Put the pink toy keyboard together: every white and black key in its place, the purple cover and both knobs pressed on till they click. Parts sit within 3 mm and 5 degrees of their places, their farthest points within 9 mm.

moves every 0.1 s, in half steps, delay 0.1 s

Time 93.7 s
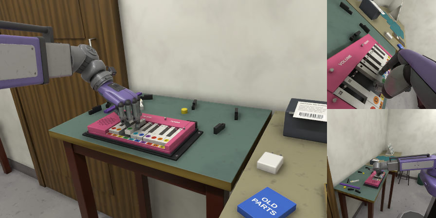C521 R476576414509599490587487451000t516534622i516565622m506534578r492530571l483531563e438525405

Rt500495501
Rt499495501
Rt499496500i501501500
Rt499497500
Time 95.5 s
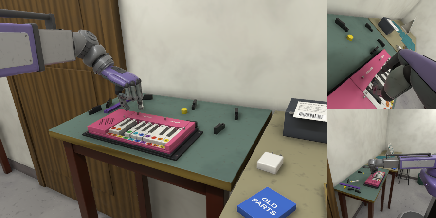C521 R475568435508600494596491473012t515526622i515569623m506536587r491531578l482532570e437518415

R500498638504456507500
R498508639504456507500
R498518639504456507500
R498534631504458507500
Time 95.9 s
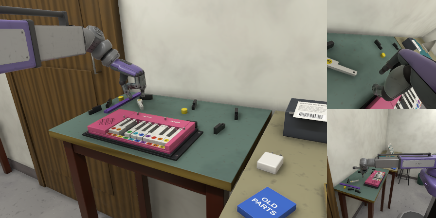C521 R475568463504600497600496502012t515526622i515569623m506536587r491531578l482532570e439517433

R499542614504462507500
R499538581503472505500
R500522545504484502500
R500510514
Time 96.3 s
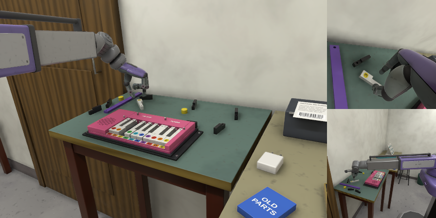C521 R474576484501600499597500525012t515526622i515569623m506536587r491531578l482532570e442522449

R500502500
R501500497501500502500
hold
hold
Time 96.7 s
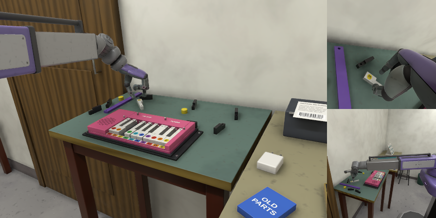C521 R474577486500600500596500527012t515526622i515569623m506536587r491531578l482532570e442523450

R501512497
R501524497
R502528496
R502520496
